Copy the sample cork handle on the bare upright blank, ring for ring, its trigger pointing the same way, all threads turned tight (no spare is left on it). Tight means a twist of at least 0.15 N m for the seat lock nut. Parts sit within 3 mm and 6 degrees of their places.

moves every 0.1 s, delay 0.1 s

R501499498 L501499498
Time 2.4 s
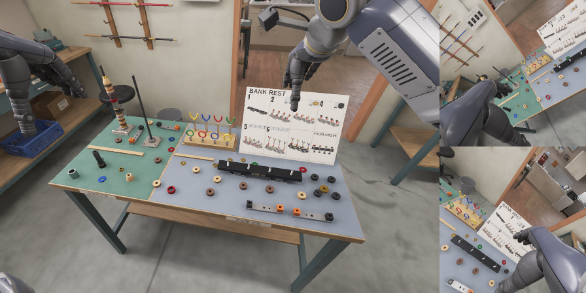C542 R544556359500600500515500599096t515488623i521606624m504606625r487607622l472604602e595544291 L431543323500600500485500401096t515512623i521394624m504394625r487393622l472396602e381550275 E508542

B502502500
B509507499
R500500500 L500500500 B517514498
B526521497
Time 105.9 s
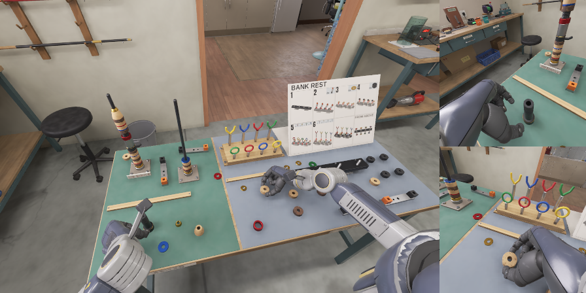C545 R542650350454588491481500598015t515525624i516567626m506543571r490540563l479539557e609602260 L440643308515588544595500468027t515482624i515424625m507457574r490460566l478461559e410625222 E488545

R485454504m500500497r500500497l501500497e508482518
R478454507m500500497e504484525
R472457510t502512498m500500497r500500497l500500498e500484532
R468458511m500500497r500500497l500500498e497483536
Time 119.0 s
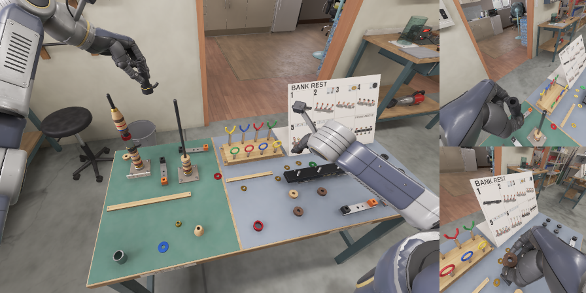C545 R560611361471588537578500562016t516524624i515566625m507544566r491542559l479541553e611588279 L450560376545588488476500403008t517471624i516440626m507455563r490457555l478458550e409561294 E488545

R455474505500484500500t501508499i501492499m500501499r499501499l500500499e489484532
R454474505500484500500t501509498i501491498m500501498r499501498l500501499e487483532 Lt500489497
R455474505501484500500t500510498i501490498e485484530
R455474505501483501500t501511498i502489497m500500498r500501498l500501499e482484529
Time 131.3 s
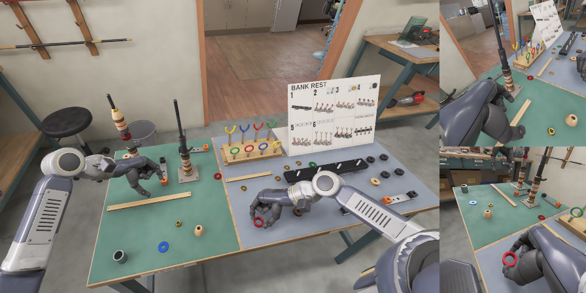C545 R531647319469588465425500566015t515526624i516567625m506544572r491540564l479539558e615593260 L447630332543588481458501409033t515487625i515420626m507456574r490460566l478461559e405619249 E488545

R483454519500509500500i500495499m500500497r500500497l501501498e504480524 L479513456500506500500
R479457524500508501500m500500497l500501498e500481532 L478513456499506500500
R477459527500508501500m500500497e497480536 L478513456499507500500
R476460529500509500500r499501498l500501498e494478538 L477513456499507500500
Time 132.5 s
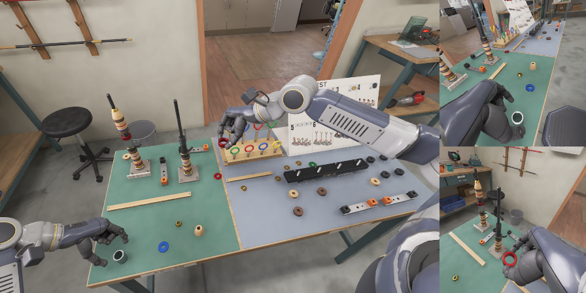C545 R500592358458588480457500590015t515526624i515567625m507544568r490541560l479541554e602561302 L428646295539588474444500417033t515487625i515420626m507456574r490460566l478461560e421631224 E488545

R477460527500509500500e473470522
R476461527501509500500e470472520
R475461527501509501500e468473518
R475463525500508501500
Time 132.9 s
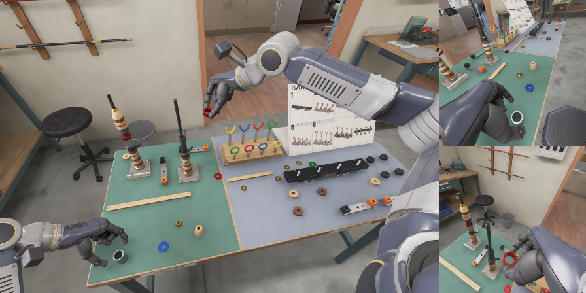C545 R491576369455588485468500595015t515526624i515567625m507544568r490541560l479541554e589547311 L428645295539588474444500417033t515487625i515420626m507456574r490460566l478461560e421630224 E488545

R477472516
R480483507
R489492502
R497497500501501500500
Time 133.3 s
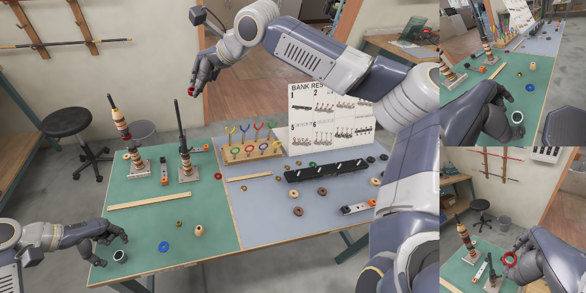C545 R483568374455588486472500596015t515526624i515567625m507544568r490541560l479541554e580542316 L428645294539588474444500417033t515487625i515420626m507456574r490460566l478461560e421630224 E488545

hold
hold
hold
hold
L500500500
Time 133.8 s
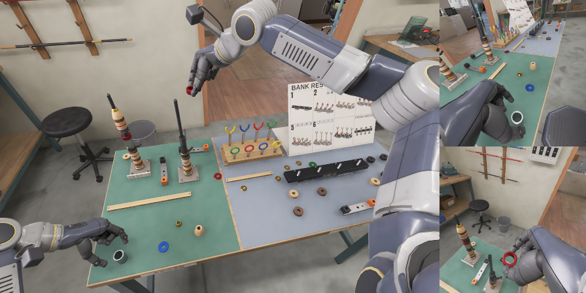C545 R483568374455588487473500596015t515526624i515567625m507544568r490541560l479541554e579542316 L428645294539588474444500417033t515487625i515420626m507456574r490460566l478461560e421630224 E488545

hold
hold
hold
L501510499t500495500i500505500
L501520498
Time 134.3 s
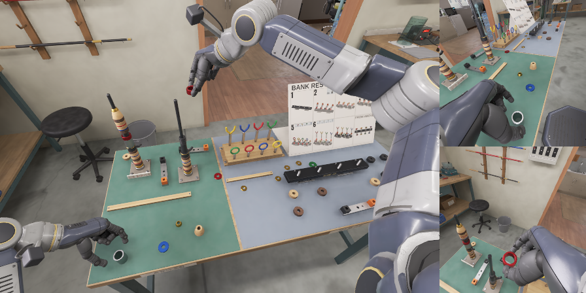C545 R483568374455588487472500596015t515526624i515567625m507544568r490541560l479541554e579542316 L428646295539588474444500417033t515487625i515420626m507456574r490460566l478461560e422631224 E488545

L501520498t500495500i500505500
L501515498t500495500i500506500
L501508499
Lt500496500i500506500
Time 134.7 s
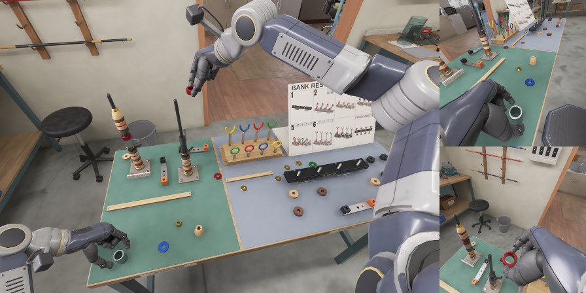C545 R483568374455588487472500596015t515526624i515567625m507544568r490541560l479541554e579542316 L429654294539588474444500417023t515480625i515427626m507456574r490460566l478461560e426632223 E488545

L500500499t500495500i500506500
Lt500495500i500506500
Lt500495500i500506500
Lt500495500i500504500
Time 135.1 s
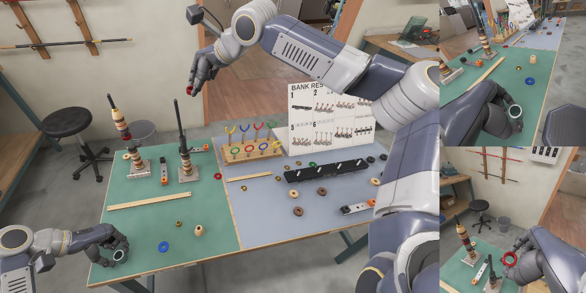C545 R483568374455588487472500596015t515526624i515567625m507544568r490541560l479541554e579542316 L428654294539588474444500417015t515475625i515434626m507456574r490460566l478461560e426632223 E488545

Lt500496499i501505499
L500498499t500492498i501509498m500500498r500500498l500500498
L501488500t501488497i502513496m500500497r500500497l501500497
L501475501500498500500t501488497i502512496
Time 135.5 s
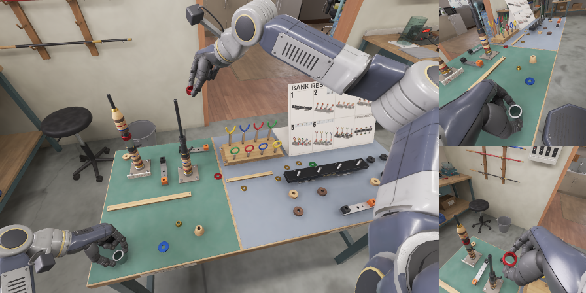C545 R483568374455588487472500596015t515526624i515567625m507544568r490541560l479541554e579542316 L429652294539588474445500417013t515474625i515435626m507456573r490460564l479461558e425631223 E488545

L503463507500495500500t501486497i502514496m500500497r500500497l501499497
L506456514500492500500i502513497m500500497r500500497
L510456522500491500500m500500497l500500498
L512460528500491500500i502513496m500500497r500500497l500500498e469486518
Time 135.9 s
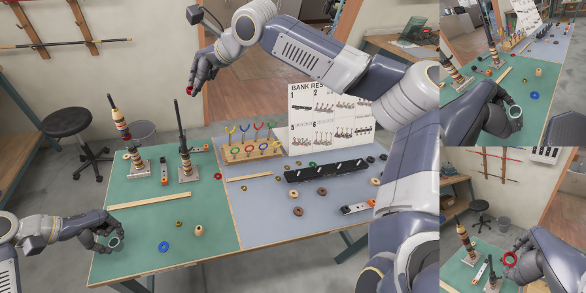C545 R483568374455588487472500596015t515526624i515567625m507544568r490541560l479541554e579542316 L432632303541589479455499411013t515474625i515436626m507456569r490460561l479460555e416629228 E488545

L513462532501491499500e469484522
L514464533501491499500m500500497r500499497l500499498
L514464534500490500500
L514464534500490500500m500500497l500499498
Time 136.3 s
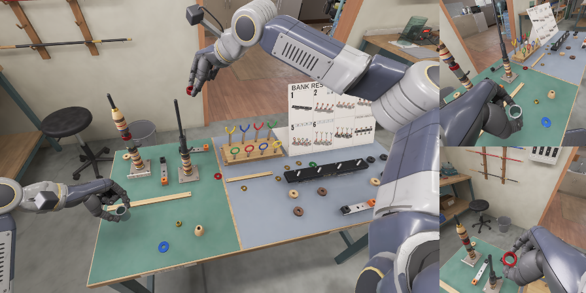C545 R483568374455588487472500596015t515526624i515567625m507544568r490541560l479541554e580542315 L437618316544589484466499406013t515474625i515436626m507456566r490459558l479459553e404621239 E488545

L514464533501490499500m500500497r500499499
L514464533501490499500
L514464533501491500500
L514464534500491500500m499499499r499499499l500499499e489469538
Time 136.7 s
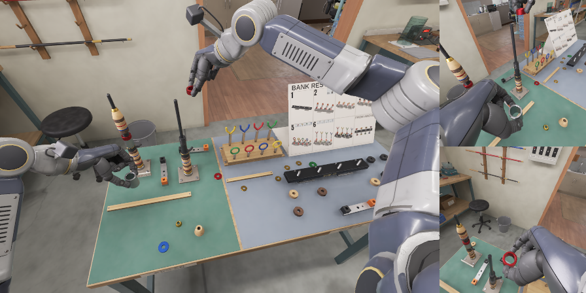C545 R483568374455588487472500596015t515526624i515567625m507544568r490541560l479541554e580542315 L444600333546588491481500402013t515474625i515436626m507456563r490458557l478459551e397610256 E488545

L514464534500490500500e493468537
L514464533501490500500e498468536
L514464533501491500500
L513464533501491500500
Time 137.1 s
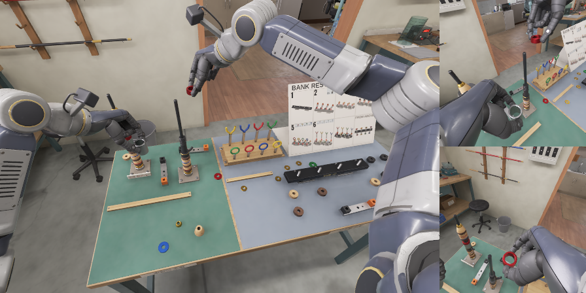C545 R483568374455588487472500596015t515526624i515567625m507544568r490541560l479541554e580542315 L449587347546588497493500400014t515474625i515436626m506455562r490458556l478458551e396595272 E488545

L514464533501491500500
L514464533501491500500
L515465532500491500500
L517467530500492500500
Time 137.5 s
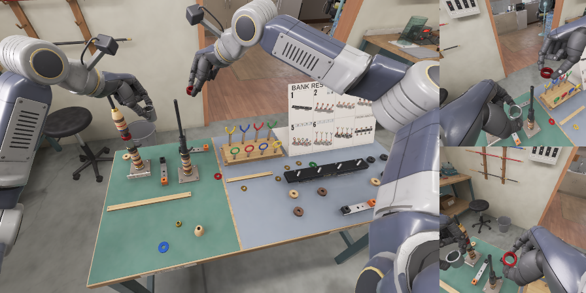C545 R483568374455588487472500596015t515526624i515567625m507544568r490541560l479541554e580542315 L456571362547588503507499400014t515474625i515436626m506455562r490458556l478458551e402580286 E488545

L517476523e515474518
L516485513e511483511
L509493505
hold
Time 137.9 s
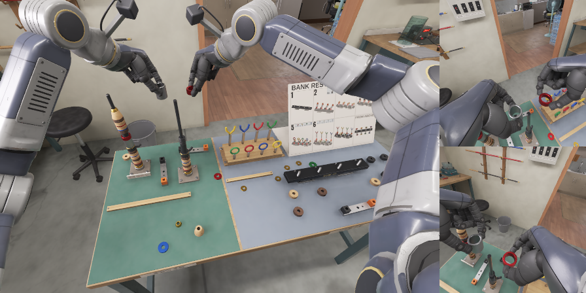C545 R483568374455588487472500596015t515526624i515567625m507544568r490541560l479541554e579542315 L462564369546589504510500401014t515474625i515436626m506455562r490458556l478458551e407571292 E488545

L499500499501499499500
hold
R500499499
L501499498
